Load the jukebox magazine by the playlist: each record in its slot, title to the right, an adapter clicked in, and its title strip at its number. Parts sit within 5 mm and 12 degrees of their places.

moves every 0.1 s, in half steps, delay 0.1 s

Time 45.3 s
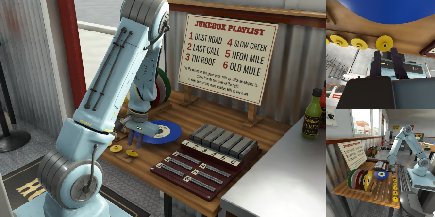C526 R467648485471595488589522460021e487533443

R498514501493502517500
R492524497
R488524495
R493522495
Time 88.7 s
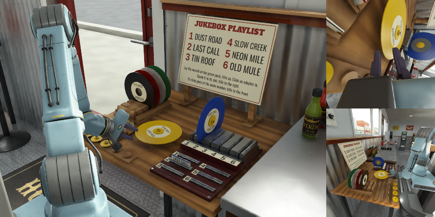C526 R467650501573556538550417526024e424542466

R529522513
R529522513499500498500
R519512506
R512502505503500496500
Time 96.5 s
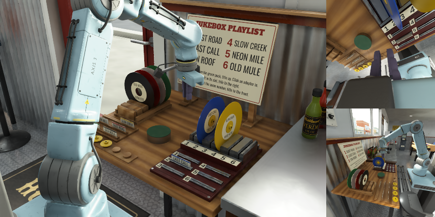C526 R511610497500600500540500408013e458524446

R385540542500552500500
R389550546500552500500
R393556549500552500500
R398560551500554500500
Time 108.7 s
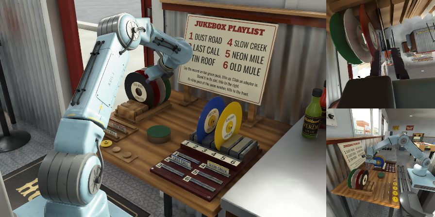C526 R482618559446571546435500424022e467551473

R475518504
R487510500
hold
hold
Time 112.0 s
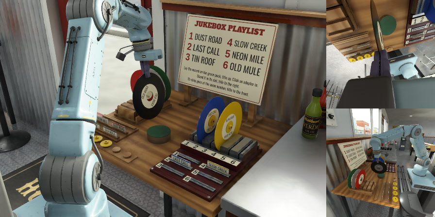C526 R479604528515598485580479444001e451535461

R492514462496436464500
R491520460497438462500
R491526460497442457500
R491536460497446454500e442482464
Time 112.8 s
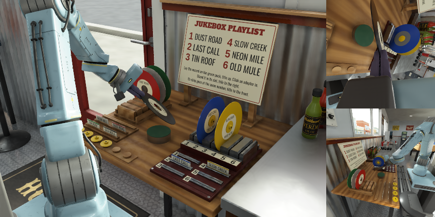C526 R476617512572567519566426512001e429525446

R489558474509478460500
R491560478512482461500
R495562480513484462500e420586560
R493560481514484464500e430596562
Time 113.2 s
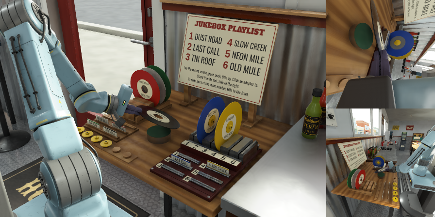C526 R474630506584541535538409514001e409537454

R496554484513486467500
R499536489507490479500
hold
hold
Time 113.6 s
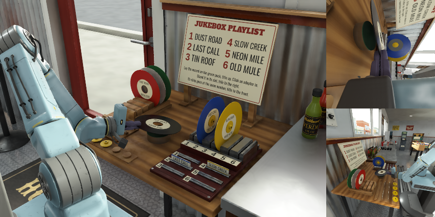C526 R474640504587521545518402510001e396556466

R500500500
R500502500
R500508500
R500518500
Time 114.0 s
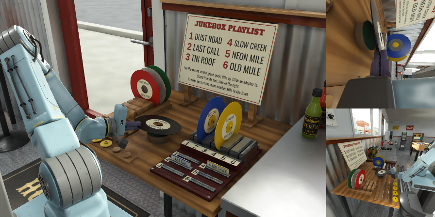C526 R474640503587521545519402510001e396557466

R500524500
R500524500
R500516500
R500506500500500500518
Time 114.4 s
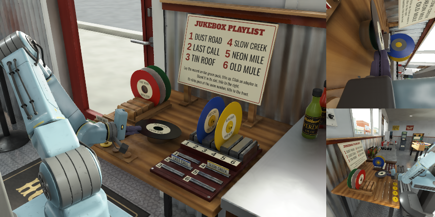C526 R474645504587521545519402510001e395561469

R500500500
hold
hold
hold
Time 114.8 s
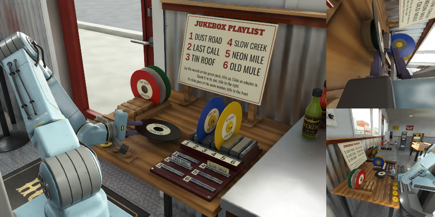C526 R474645504587521545519402510024e395562469

R498506501496500509500
R497516499488500521500
R496524497486500529500
R496528497483500533500
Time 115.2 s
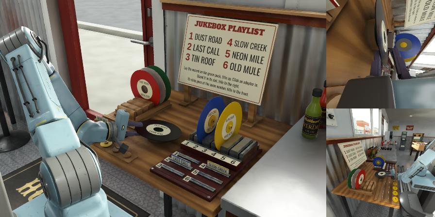C526 R473647504584532544529405515024e399558469

R496528497482500531500
R496526497485500528500e541472497
R496518497491500518500
R497506499
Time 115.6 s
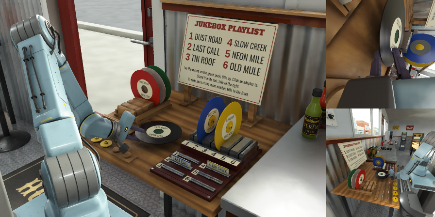C526 R472653503575554539548416525024e409550468

hold
hold
R480486492498500505500
R459472485495500512500
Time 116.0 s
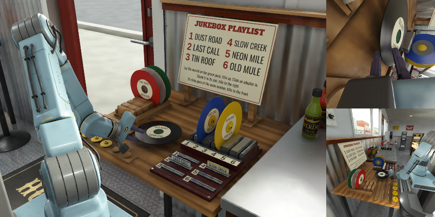C526 R470652502573557538551418526024e411547466

R453472486487502524500
R454478492479502535500e557430449
R457482495479500539497e585434455
R458488496480500541500e590450466
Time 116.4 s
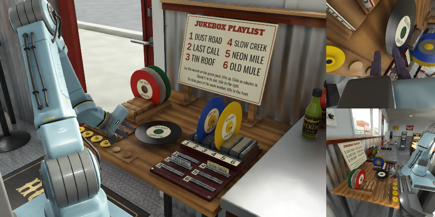C526 R460647500558576529568435535023e421533455

R460494500479500539500e589464478
R460494500479500539500e589474485
R459498498479500539500
R456500497478500542500
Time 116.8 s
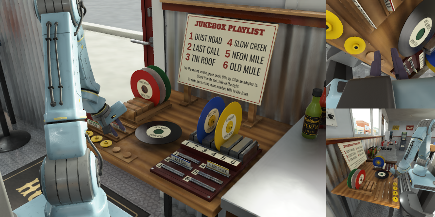C526 R452646499536591518581459542021e435528452

R458502496478502542500e580502503
R458502496480502541500e572508506
R460502495483500538500
R474500497487500524500
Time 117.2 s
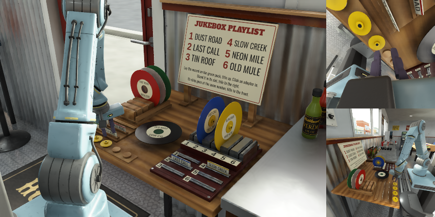C526 R442646499508600504589491546021e451528452

R491500500494500510500
hold
hold
R498524496
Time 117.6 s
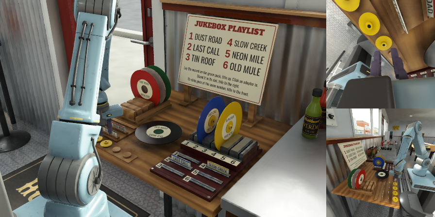C526 R440646499500600500589500546021e457529453

R496544496
R497542499
R503528501
R503514501
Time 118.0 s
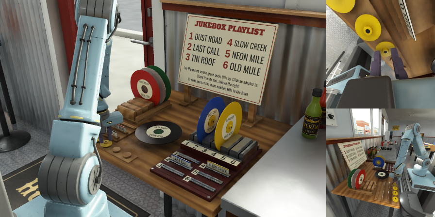C526 R440653498500600500589500546021e456533458

R503506501
hold
R500502500
R500502500500500500490
R500502500500500500490
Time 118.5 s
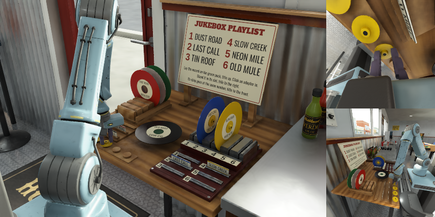C526 R440654498500600500589500546021e456534460

R500502500500500500490
R500502500500500500492
R500502500500500500493
R500502500500500500493
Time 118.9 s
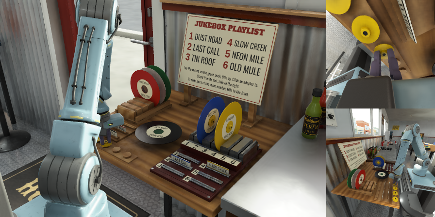C526 R440654498500600500589500546014e456534460

R499502498500500500493
hold
hold
R500502500
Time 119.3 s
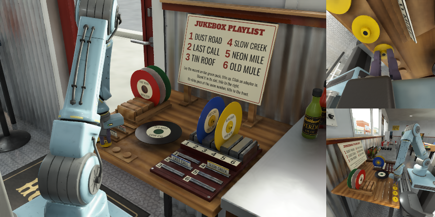C526 R440654498500600500589500546013e456534460

hold
R500498500
R500476500
R505452502
R523444506
R549452514
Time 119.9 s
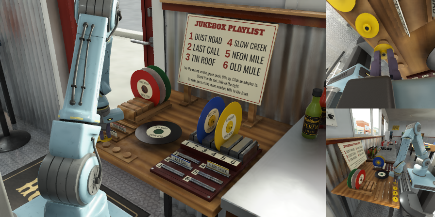C526 R441648499500600500589500546013e457531456

R580472521
R600494526
R608502529
R608502529
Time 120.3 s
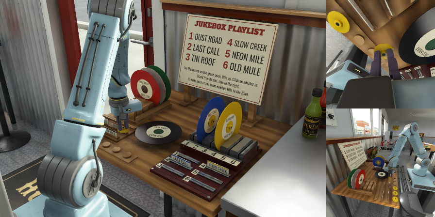C526 R463643504500600500589500546013e470531451

R607504527500500500500
R602508525
R581512520
R559514515
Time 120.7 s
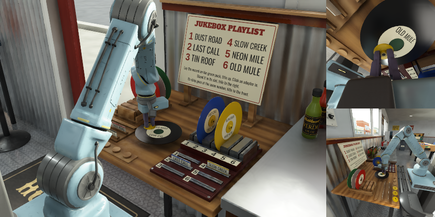C526 R482644510500600500589501546013e480535452

R531510509
hold
hold
hold
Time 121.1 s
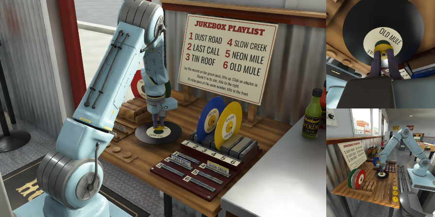C526 R488645511500600500589500546013e484538453

R497514499
R497526499
R500526500
R500520500
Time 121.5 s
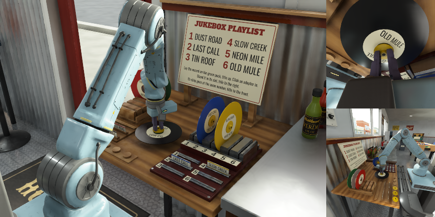C526 R488649511500600500589500546013e484539454

R498518501
R500522500
R500524500
R500520500
R500510500
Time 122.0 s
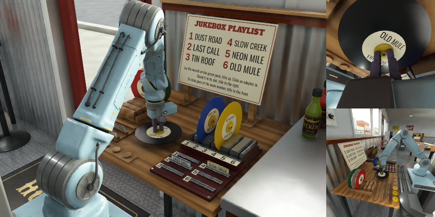C526 R488650511500600501589500546013e484540455

R500498500498502501500
R498492501500516500500
R499490503500532500500
R499494503500548500500
